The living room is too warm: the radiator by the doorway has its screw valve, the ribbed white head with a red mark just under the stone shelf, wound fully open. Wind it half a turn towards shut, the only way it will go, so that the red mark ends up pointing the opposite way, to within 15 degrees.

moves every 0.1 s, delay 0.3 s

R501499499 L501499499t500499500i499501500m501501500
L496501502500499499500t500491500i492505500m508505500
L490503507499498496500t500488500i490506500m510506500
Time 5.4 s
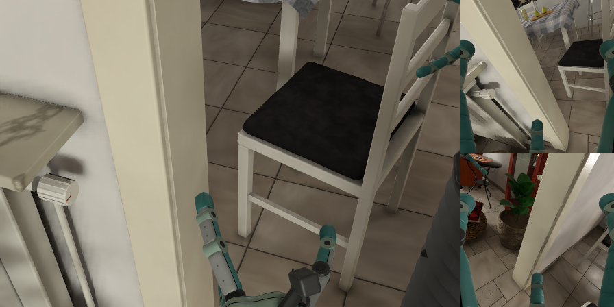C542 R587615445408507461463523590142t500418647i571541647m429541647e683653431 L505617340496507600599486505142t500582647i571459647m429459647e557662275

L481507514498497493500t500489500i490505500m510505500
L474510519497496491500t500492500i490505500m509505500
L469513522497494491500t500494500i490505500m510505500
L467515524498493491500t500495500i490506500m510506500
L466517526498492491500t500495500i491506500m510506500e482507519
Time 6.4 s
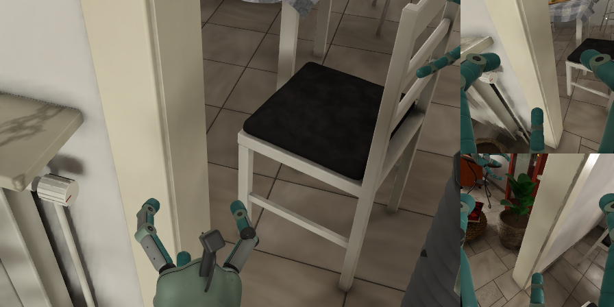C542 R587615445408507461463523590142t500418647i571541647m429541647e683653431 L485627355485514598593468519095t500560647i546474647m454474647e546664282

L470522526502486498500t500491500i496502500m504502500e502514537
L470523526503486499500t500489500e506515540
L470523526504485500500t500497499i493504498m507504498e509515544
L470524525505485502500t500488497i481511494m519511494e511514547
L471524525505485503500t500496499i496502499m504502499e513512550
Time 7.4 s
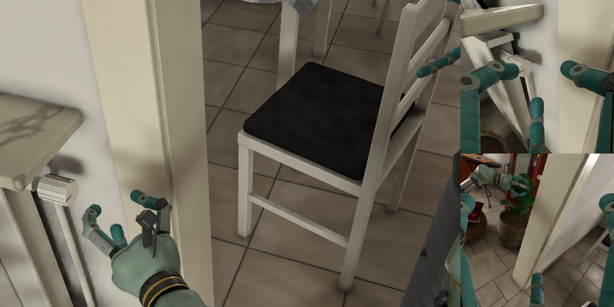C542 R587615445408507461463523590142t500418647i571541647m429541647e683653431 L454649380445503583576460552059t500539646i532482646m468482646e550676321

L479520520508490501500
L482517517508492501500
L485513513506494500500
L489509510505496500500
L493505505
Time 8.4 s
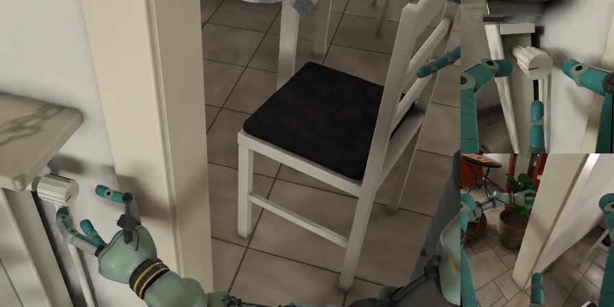C542 R587615445408507461463523590142t500418647i571541647m429541647e683653431 L440662392429488570566453559064t500540646i534480646m466480646e551674344

hold
hold
L501497499
hold
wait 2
L494497508500499500500
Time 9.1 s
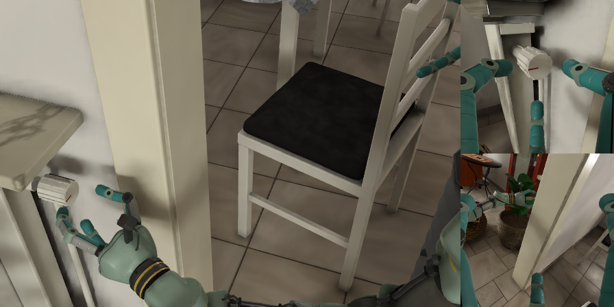C542 R587615445408507461463523590142t500418647i571541647m429541647e683653431 L440662392429488570566453559064t500540646i534480646m466480646e551673344

L486497517500497500500
L479496523501496500500
L476497521501495500500t500497500i498501500m502501500
L478496516500494500500t500496499i495503499m505503499
L481497511500493500500t500497500i498501500m502501500
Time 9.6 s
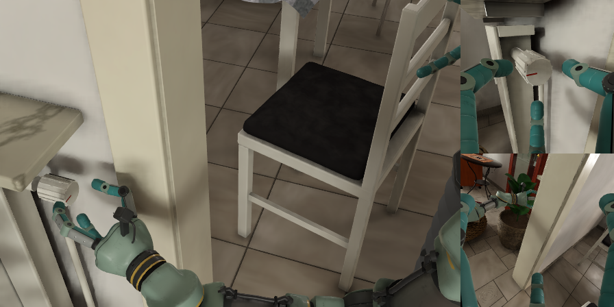C542 R587615445408507461463523590142t500418647i571541647m429541647e683653431 L437661396428488568565453560064t500540647i534480646m466480646e550673347

L487497507500494499500t500495500i497502500m503502500e492494511
L491498504500495499500i497502501m503502501e495497505
Lt500496501
Lt500496500i497502500m503502500
Lt500495500i496502500m504502500
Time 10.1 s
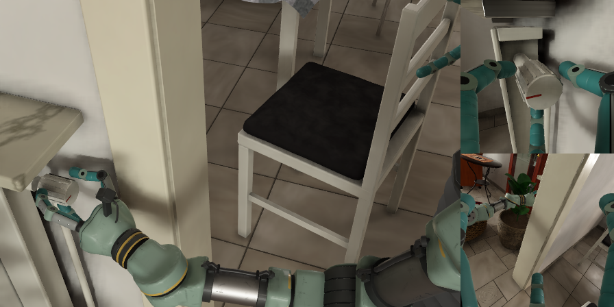C542 R587615445408507461463523590142t500418647i571541647m429541647e683653431 L428660402422488561559452565054t500534646i530482646m470482646e543668355

Lt500494500i496502500m504502500
Lt500495500i496502500m504502500
Lt500500499i496502500m504502500
Lt500501500i496502500m500501500
Lt500499500i499500500m500501500
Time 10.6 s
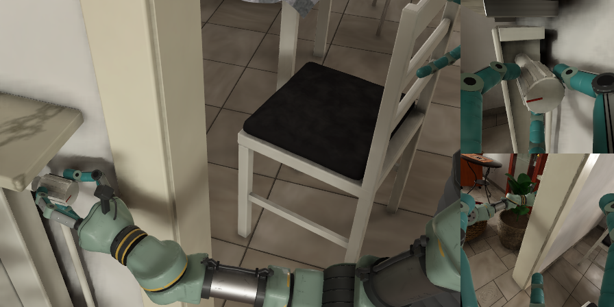C542 R587615445408507461463523590142t500418647i571541647m429541647e683653431 L427661402421488560558452566043t500529647i526485646m474485646e543668355

L500499500502500499500t500491498i493504497m508505497
L500499500509501494500t500485495i486508493m516509493
L500499500518503487500t500484494i483510492m519510492
L501498499531505477500t500488495i486507494m514508494
L501498499541506469500e502492520
L501499499547507464500i486505495m513509494
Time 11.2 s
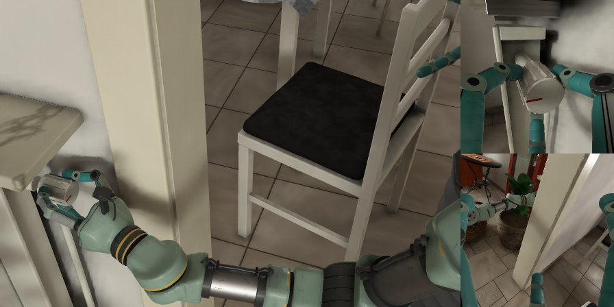C542 R587615445408507461463523590142t500418647i571541647m429541647e683653431 L427661403421488560556446563038t500527647i524488646m476486646e543668355

L501499500549508463500t500489496i486504495e500488525
L501499500550509463500
L501499500550509462500e498487524
L500499500550509462500t500489496i483504494m517511491
L501498501550508462500t500488495i481504493m520513489
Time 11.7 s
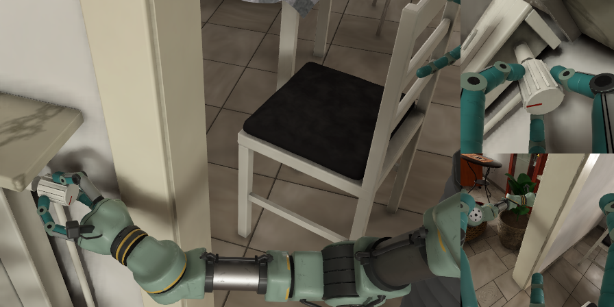C542 R587615445408507461463523590142t500418647i571541647m429541647e683653431 L427660402421487560521402507037t500525646i524489645m476486647e544665363

L501498501550508462500t500487495i478505492m522514488e496485521
L501498501550509462500i478504492
L501498501550509463500i477504491m521514489e493483520
L501498501550509463500t500489496
L502497501550509463500e491482519
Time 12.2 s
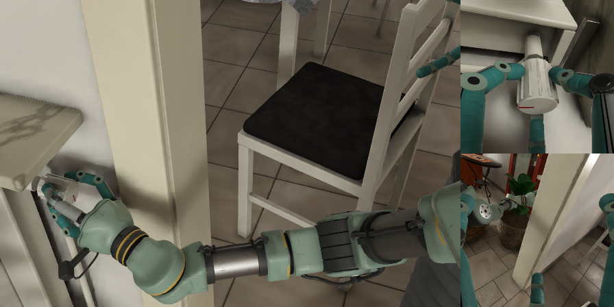C542 R587615445408507461463523590142t500418647i571541647m429541647e683653431 L427661402420487559460438433036t500523645i524489646m475485647e543658375

L501497502548509464500i477504490m522515488
L501496502541508469500
L500495502532507476500e491487511
L500495501519505486500i477503490m521513489
L500495501509503494500
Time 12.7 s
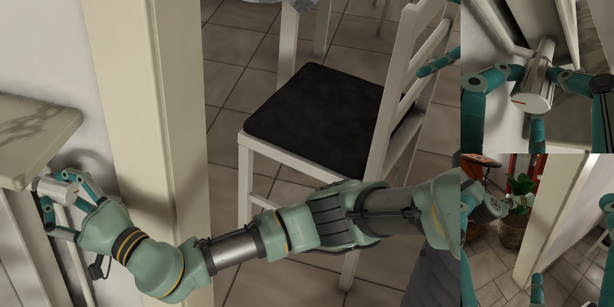C542 R587615445408507461463523590142t500418647i571541647m429541647e683653430 L427661402420488559440525424036t500523645i523488646m476486647e541651383

hold
hold
hold
L501498499500500500500
hold
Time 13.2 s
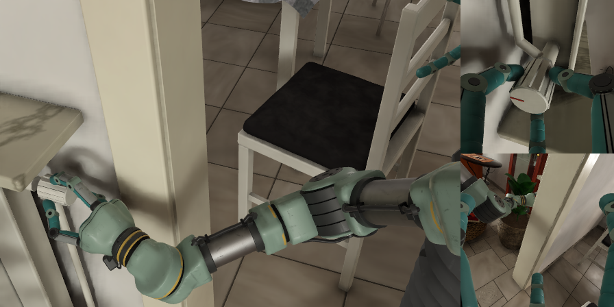C542 R587615445408507461463523590142t500418647i571541647m429541647e683653431 L428661402421488560442545432036t500524645i523488646m476486646e540649385

hold
hold
L501498499500500500500t500489496i477504489m522511489
hold
hold
hold
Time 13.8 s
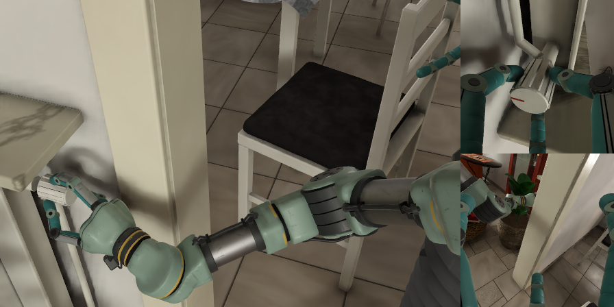C542 R587615445408507461463523590142t500418647i571541647m429541647e683653431 L428662402420488559443546432036t500523645i522487646m475486646e540649385

Lt500491497i478506490m522510490
Lt500496498i489503496m511505496
Lt500501500i500499500m500500501
Lt500502500i501499500m499499500
Lt500502500i502498500m498499500
Lt500503500i503498500m497498500
Lt500503500m497498500
Lm499499500
Lt500502501m501500500
L501498499500501500500t500510501i507496500m495497500
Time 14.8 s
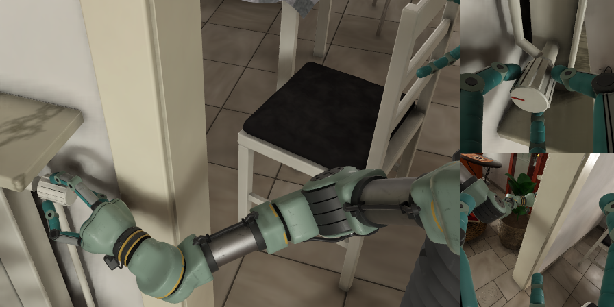C542 R587615445408507461463523590142t500418647i571541647m429541647e683653431 L428661402420488559443546432044t500528645i526485647m472484646e540649385

L503496499499504501500t500510501i507496500m494496500
L509496496499506501500t500509500i507496500
L516497491499508501500t500501500i501500500m500499500
L524500484500509501500t500507500i506496500m494496500
L529501476500510501500t500509500i508496500m492496500
L532502469500511500500m492496500e513524474
